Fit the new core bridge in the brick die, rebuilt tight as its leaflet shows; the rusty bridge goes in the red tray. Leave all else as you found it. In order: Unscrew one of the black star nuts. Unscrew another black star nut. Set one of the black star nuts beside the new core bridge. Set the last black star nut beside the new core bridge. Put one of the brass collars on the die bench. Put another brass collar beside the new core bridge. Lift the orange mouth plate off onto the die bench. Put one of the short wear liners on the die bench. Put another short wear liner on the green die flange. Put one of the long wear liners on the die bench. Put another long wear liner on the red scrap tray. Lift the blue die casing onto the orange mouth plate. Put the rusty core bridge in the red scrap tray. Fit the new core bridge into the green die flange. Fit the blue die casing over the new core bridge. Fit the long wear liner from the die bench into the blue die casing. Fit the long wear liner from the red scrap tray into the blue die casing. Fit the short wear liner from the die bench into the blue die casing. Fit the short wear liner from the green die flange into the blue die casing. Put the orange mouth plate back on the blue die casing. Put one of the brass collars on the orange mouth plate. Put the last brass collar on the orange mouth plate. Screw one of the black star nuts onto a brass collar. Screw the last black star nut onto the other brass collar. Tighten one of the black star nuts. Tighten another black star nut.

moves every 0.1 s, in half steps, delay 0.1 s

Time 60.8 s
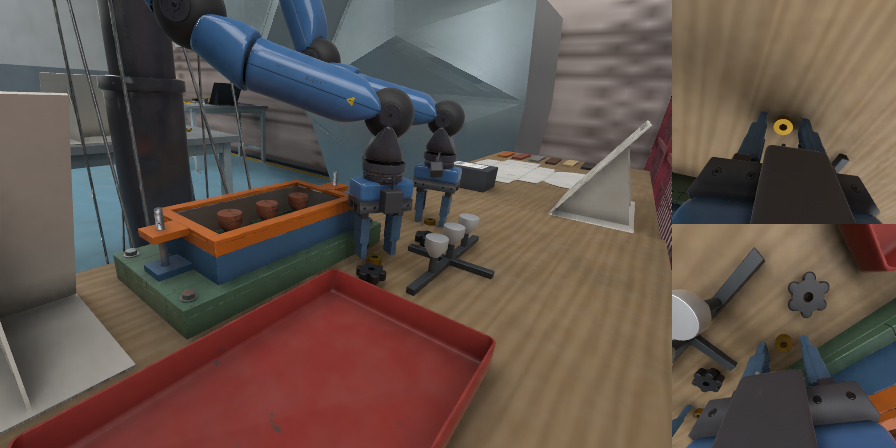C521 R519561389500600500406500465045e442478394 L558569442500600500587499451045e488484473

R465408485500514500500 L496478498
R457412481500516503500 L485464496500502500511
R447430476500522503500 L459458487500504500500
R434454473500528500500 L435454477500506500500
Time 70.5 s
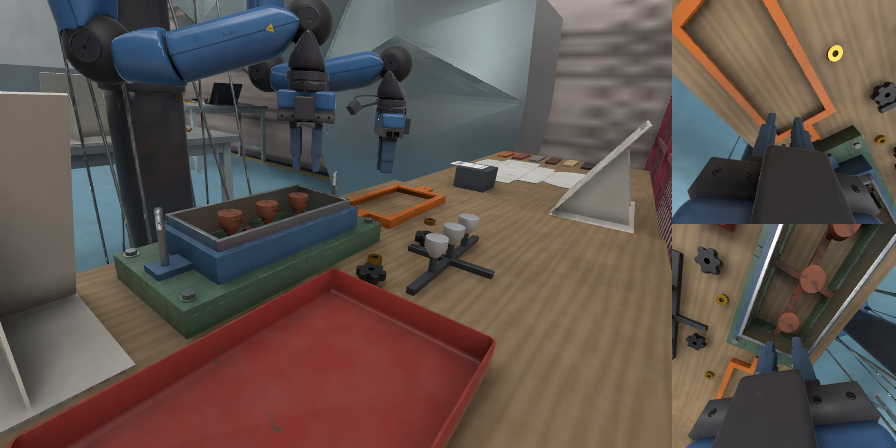C521 R485533403501600500400501496024e406490398 L527541454500600500502500400024e454490488

R450496440498464501500 L441478429500536500500
R450496440501462502500 L439476428498538501500
R450496440501464502500 L439474428498538501500
R450496440498464501500 L439474428498536501500
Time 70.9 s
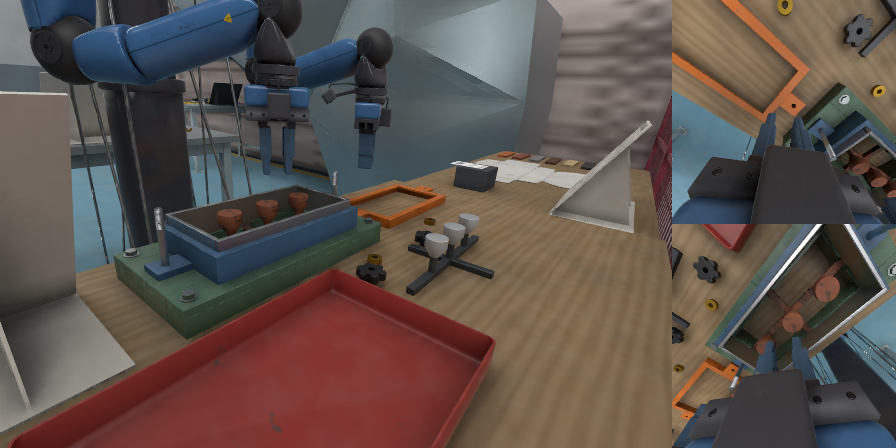C521 R474532390500600501405500468024e396490397 L514536439501600500474500403024e453490490

R450494440497464500500 L441470427498536501500
R450490440498464501500 L441462427498536501500
R450484440498462501500 L443462430501536502500
R450476440498462501500 L446468433501534502500
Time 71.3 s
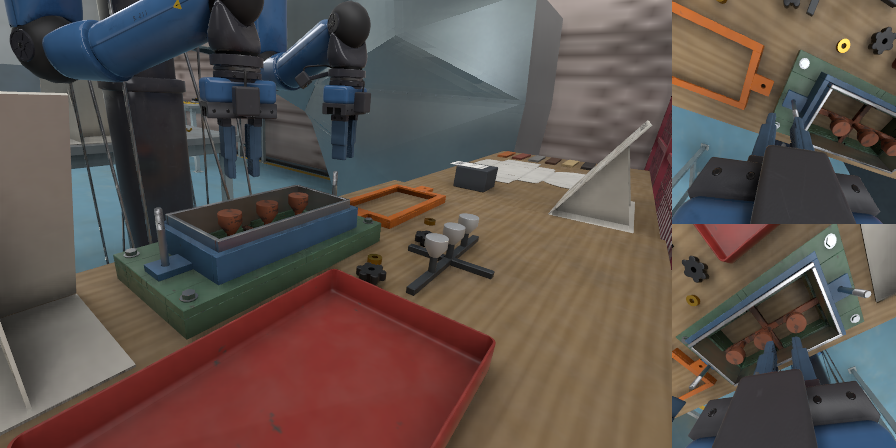C521 R463530376500600500418500443024e389490400 L501529423501600500449501414024e457490487

R451476441500466500500 L458488447498526501500
R454480445500468500500 L473514465498518501500
R465498456498474501500 L487542482
R476520473497482502500 L495562493
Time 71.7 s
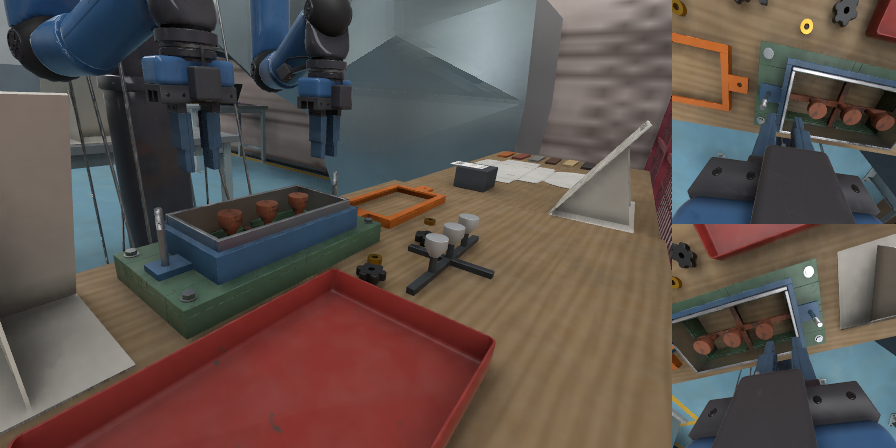C521 R453526364501600500434501425024e387489403 L494531414501600500437500422024e458490484

R488546486498490501500 L500570500
R497564495 L500568500
R500570497 L500554500
R500566500 L500538500
